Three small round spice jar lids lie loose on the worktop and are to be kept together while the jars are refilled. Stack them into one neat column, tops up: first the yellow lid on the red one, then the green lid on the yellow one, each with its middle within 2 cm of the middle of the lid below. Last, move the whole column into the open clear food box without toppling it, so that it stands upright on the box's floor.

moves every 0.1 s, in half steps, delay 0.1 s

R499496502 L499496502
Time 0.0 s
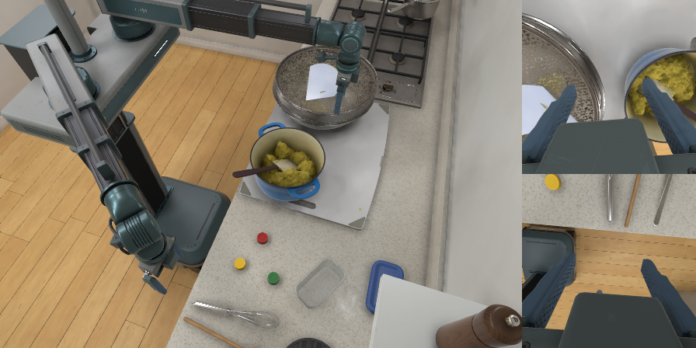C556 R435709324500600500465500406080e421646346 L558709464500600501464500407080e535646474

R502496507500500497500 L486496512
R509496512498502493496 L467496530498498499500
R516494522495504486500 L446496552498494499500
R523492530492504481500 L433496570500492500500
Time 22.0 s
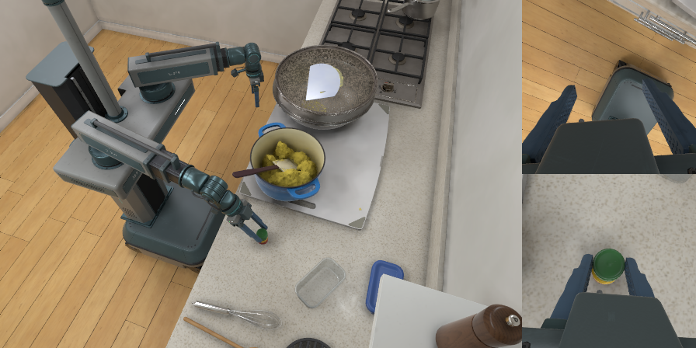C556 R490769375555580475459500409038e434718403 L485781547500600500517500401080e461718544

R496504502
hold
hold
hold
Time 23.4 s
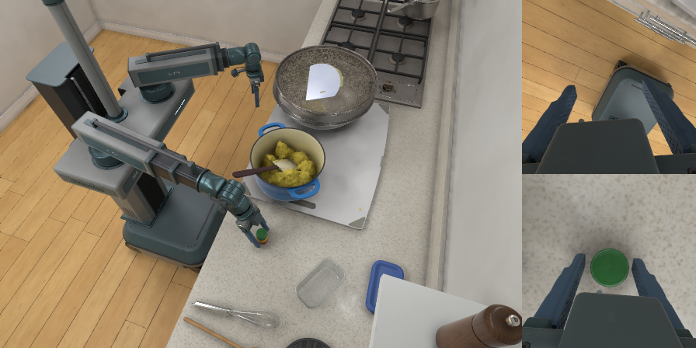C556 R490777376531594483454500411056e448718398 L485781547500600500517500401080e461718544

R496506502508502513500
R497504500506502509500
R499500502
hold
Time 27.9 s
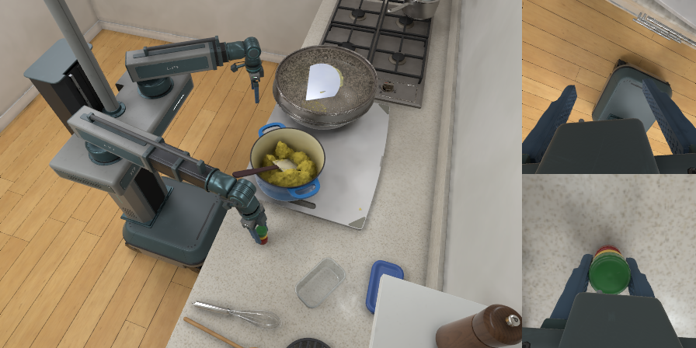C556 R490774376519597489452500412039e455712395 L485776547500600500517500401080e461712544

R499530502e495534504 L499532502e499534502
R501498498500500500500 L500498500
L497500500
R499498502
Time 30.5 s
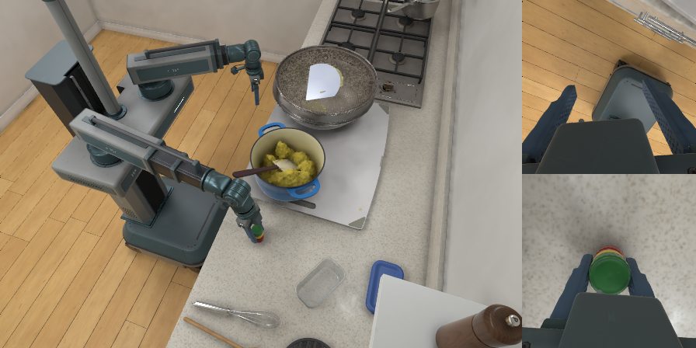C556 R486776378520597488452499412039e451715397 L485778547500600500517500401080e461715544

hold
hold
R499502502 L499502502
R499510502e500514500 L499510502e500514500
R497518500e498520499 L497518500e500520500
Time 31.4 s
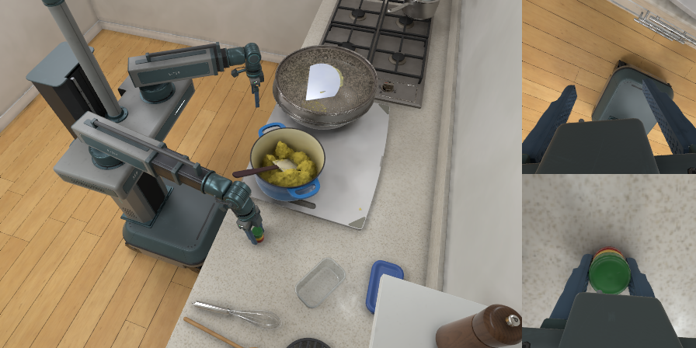C556 R486779378520597488452499412039e451719397 L485781547500600500517500401080e461719544

R499498502501500498510
R499498502503500500507
R501500498503500502500
R505500496502500504500
hold
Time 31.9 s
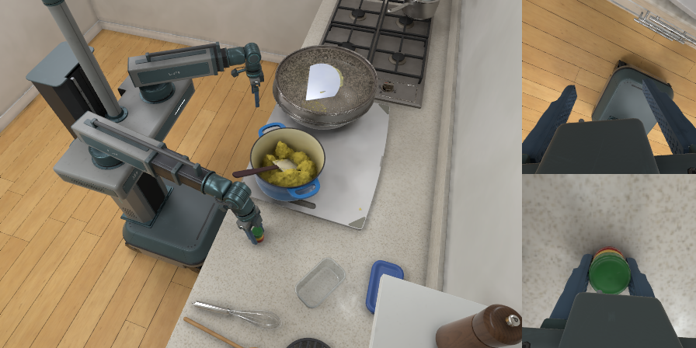C556 R486780378520597489452500412042e452718396 L485781547500600500517500401080e461718544

R500498500502500501500
hold
R500498500500500500483
hold
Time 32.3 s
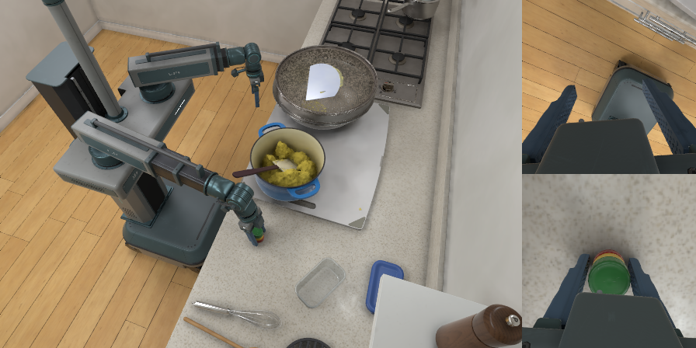C556 R487780377519598491452501412046e453718395 L485781547500600500517500401080e461718544

hold
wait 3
R497496500 L497496500
R497488500e500492500 L497490500e500492500
R498484499e500486500 L499484502e500486500
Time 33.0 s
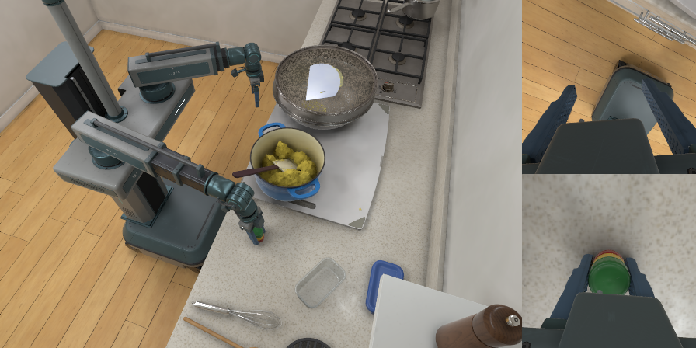C556 R487780378519598490452500412039e453718395 L485781547500600500517500401080e461718544

R498486499e501490498 L499486502e500490500
hold
hold
hold
R499490502e500494500 L498490499e500494500
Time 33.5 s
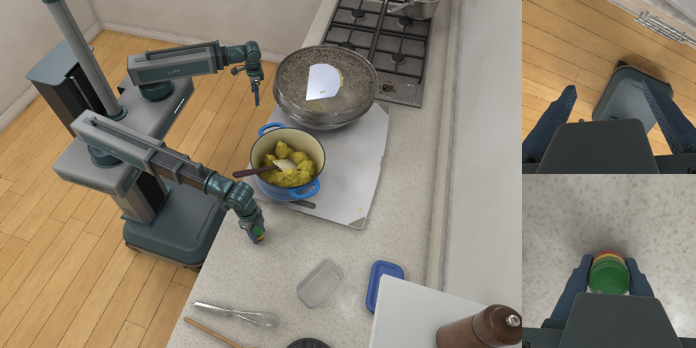C556 R487778377519598490452500412039e453716395 L485779547500600500517500401080e461716544

R499476502e500478500 L498476499e500478500
R497458500e499464502 L497458500e500464500
R497444500e496454502 L499444502e500454500
R497438500e495452504 L499438502e500452500
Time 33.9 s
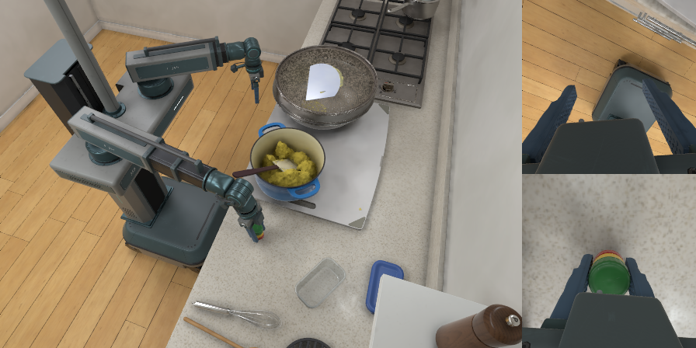C556 R487772377519598490452500412039e453712395 L485774547500600500517500401080e461712544

R500438500e496454502 L498438499e500454500
R500442500e500454500 L497442500e500454500
R497454500e505456496 L497454500e500456500
L499472502
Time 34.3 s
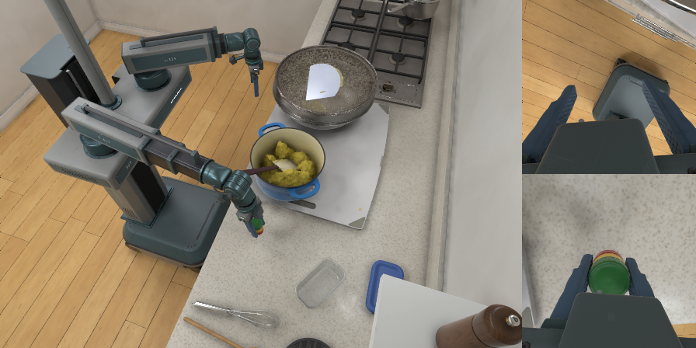C556 R487761377519598490452500412039e453700396 L485763547500600500517500401080e460700544

hold
hold
hold
hold
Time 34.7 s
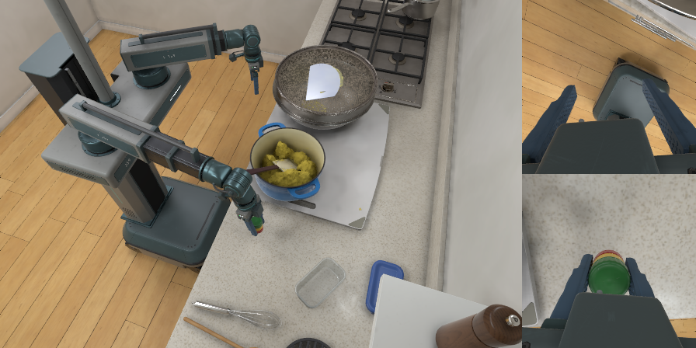C556 R487760377519598490452500412039e453699395 L485762547500600500517500401080e461699544

R515498484500504500500
R535498466500508500500
R556498445500510500500 L498498499
R569498431500512500500
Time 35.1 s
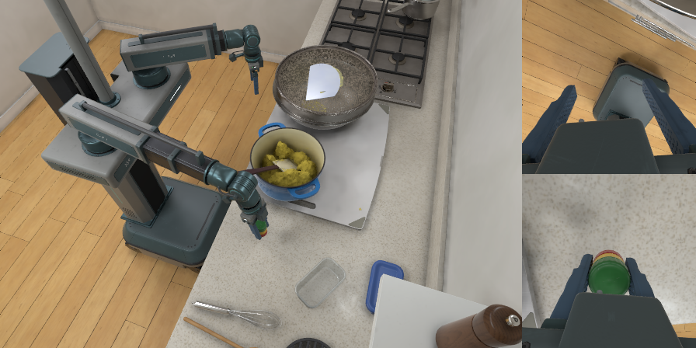C556 R492760373518598490449500414039e457699393 L485762547500600500517500401080e461699544

R577498423498514499500
R579496421498514499500
R579496421498514499500
R579496421500516500500
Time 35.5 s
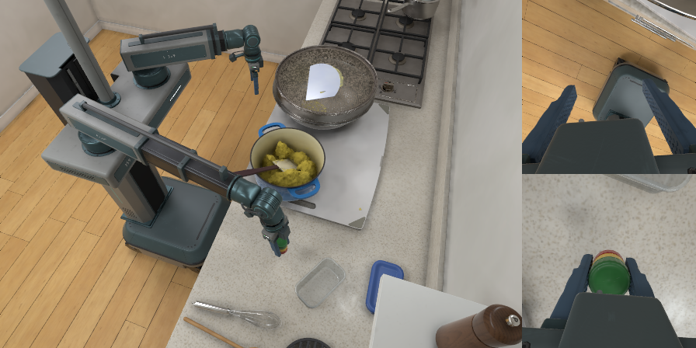C556 R508760357517598488441500419039e473699379 L485762547500600500517500401080e461699544

R577498423500516500500
R577496423500514500500
R570496430498512499500
R560496440498510499500
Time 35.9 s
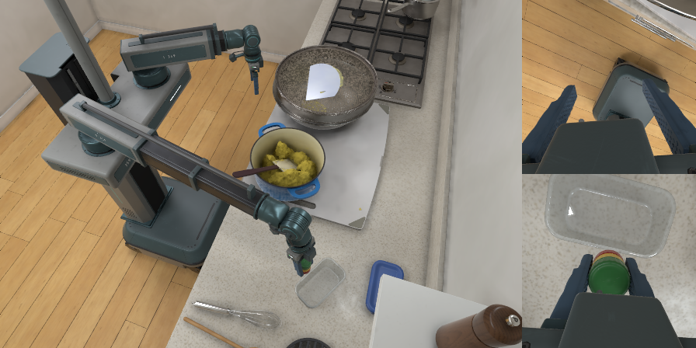C556 R525761341515598486433500426039e491699364 L485762547500600500517500401080e461699544

R542496457498508499500
R529496472500506500500
R512496487
hold
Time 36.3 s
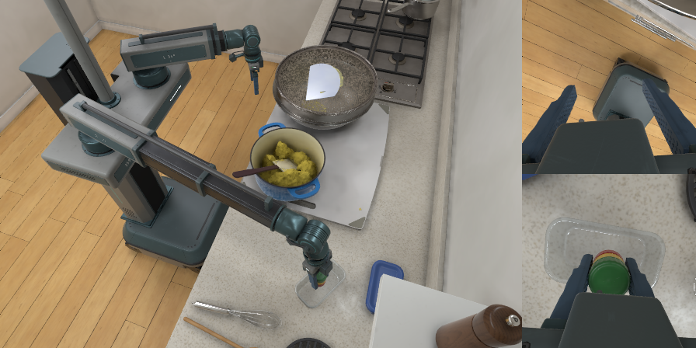C556 R533761332514598485429500430039e502699355 L485762547500600500517500401080e460699544

hold
hold
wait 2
R499500502 L499502502
R499512502e500516500 L499514502e500516500
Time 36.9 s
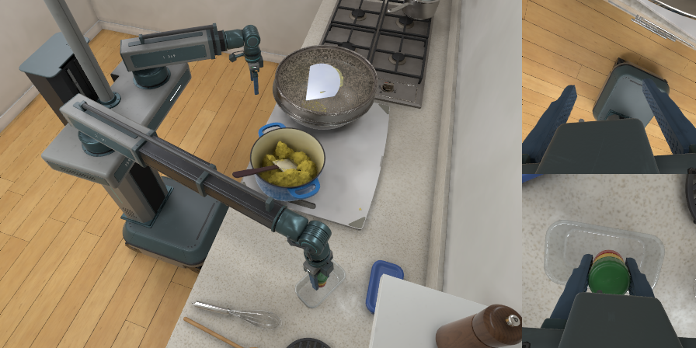C556 R533761332514598485429500430039e502699355 L485762547500600500517500401080e460699544

R497530500e500532500 L497532500e500532500
R497546500e501544498 L497548500e500544500
R497554500e502548497 L498556499e500548500
R499554502e504546495 L500556500e501546498
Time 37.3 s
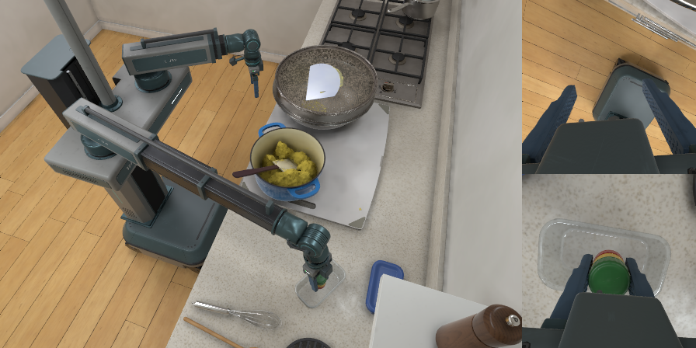C556 R533767332514598485429500430039e502705355 L485768547500600500517500401080e460705544

R499554502e502546497 L499556502e500546500
R498546499e500546500 L499548502e500546500
R497532500e496538502 L497534500e500538500
hold
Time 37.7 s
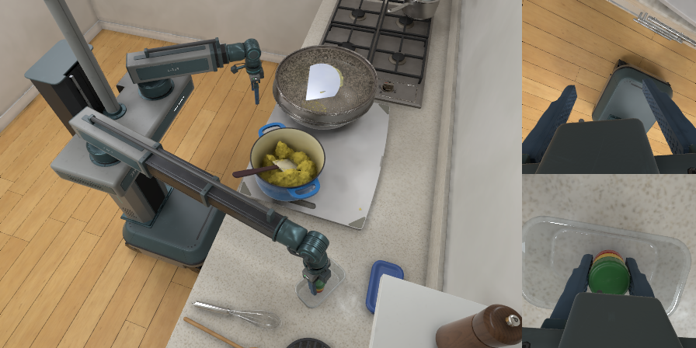C556 R533777332514598486429500430039e503715354 L485778547500600500517500401080e461715544

R499498502 L497500500
hold
hold
hold
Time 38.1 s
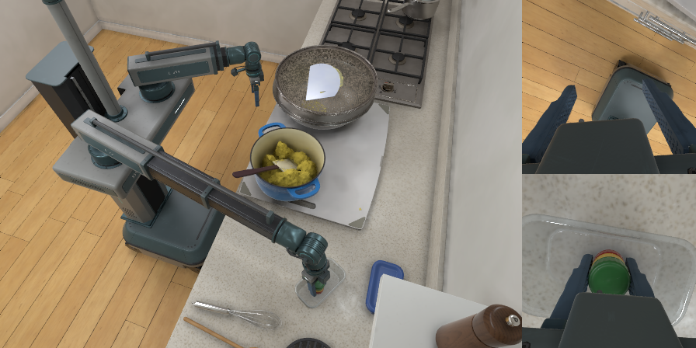C556 R533779332514598485429500430039e503717355 L485780547500600500517500401080e460717544

R497496500500500500529
hold
hold
hold
hold
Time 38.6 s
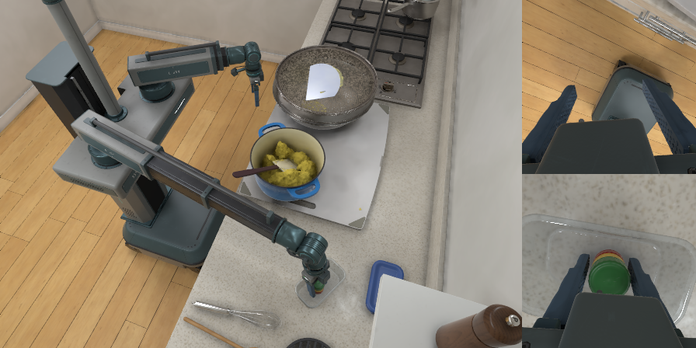C556 R533779332514598485429500430054e502717355 L485780547500600500517500401080e460717544

hold
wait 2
R499494502 L499494502
R499484502e498488499 L499484502e500488500
R499468502e498472499 L499470502e500472500
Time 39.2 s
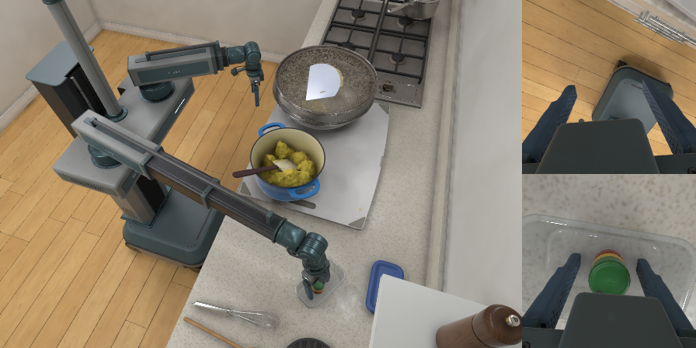C556 R533778332514598485429500430068e502717355 L485780547500600500517500401080e460717544

R498454499e497460500 L498456499e501460498
R498442499e496454502 L498444499e501454498
R497436500e494454505 L497438500e500454500
R499436502e494454505 L499436502e500454500
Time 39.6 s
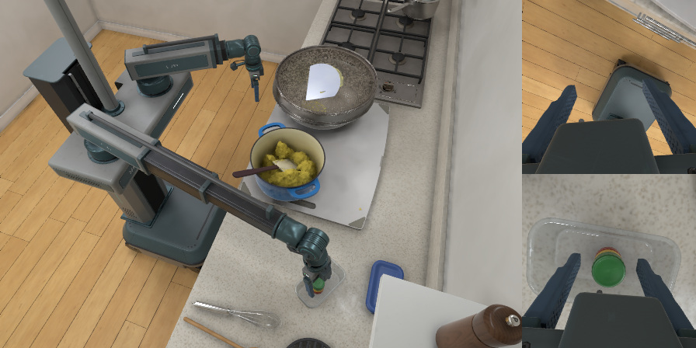C556 R533769332515598485429500430068e502707355 L485770547500600500517500401080e460707544

R499436502e496454502 L499438502e500454500
R500436500e497454500 L497436500e500454500
R497438500e497454500 L497438500e500454500
R497440500e498454499 L497440500e500454500
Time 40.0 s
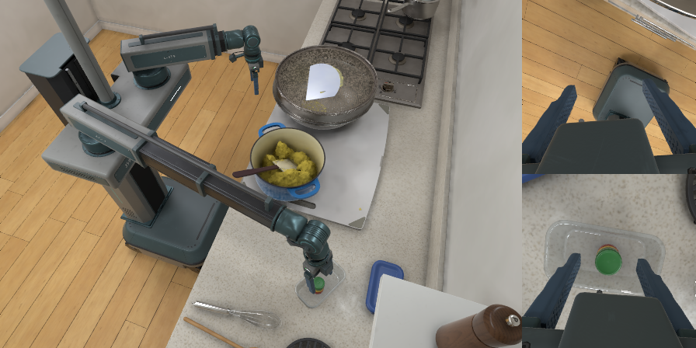C556 R533760332515598484429500430068e502699355 L485761547500600500517500401080e460699544

R497438500e497454500 L500438500e503454500
R499440502e498454499 L499440502e501454498
R497446500e501454498 L499448502e500454500
R499460502e504462495 L497460500e500462500
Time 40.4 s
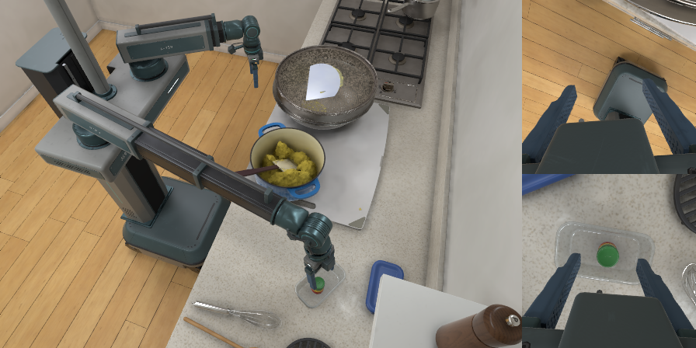C556 R533750332515598485429500430068e502689355 L485751547500600500517500401080e461689544

hold
hold
hold
R497496500
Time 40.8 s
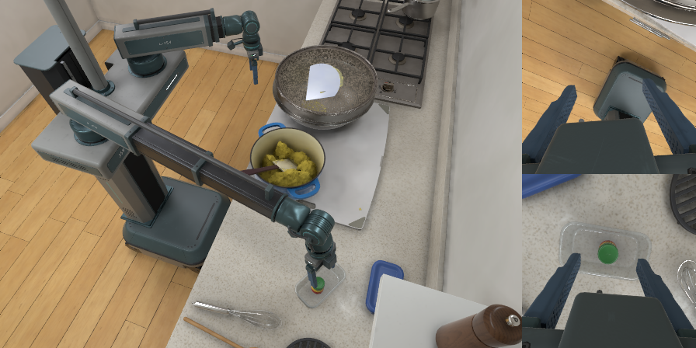C556 R533746332514598485429500430068e503685355 L485748547500600500517500401080e460685544

hold
hold
hold
hold
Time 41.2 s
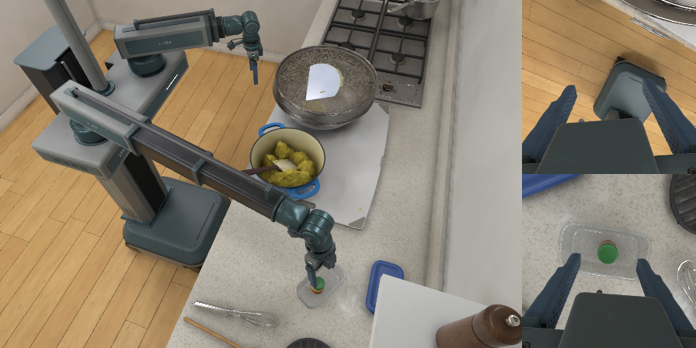C556 R533746332514598485429500430068e502685355 L485748547500600500517500401080e460685544

hold
hold
hold
hold
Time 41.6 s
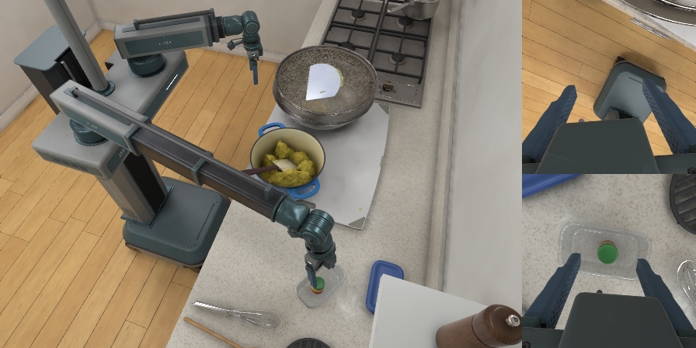C556 R533746332514598485429500430068e502685355 L485748547500600500517500401080e460685544

done
